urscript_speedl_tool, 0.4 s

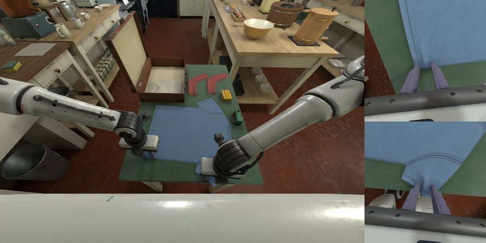R 123 550 101, 0 100 -1, 100 0 -9, 32. L -153 550 192, 0 100 0, 100 0 -9, 32. Base. Head 0 55. Camera 564, 0 82 57, 100 0 0

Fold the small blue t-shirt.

speedl(in_tool([-0.002, -0.001, -0.002, -0.01, 0.01, 0.00]), a=5) # right
rq_move(210) # right
speedl(in_tool([-0.001, 0.008, 0.000, 0.01, 0.00, 0.00]), a=5) # left
rq_move(210) # left
set_base([0.000, 0.000, 0.000])
set_head([0.00, 0.00])
